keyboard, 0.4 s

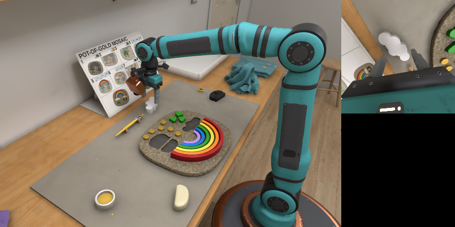R -79 576 963, 0 100 0, 76 -1 -65, 69. Camera 645, 1 57 82, 100 -2 0

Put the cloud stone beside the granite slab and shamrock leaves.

> f25 w2
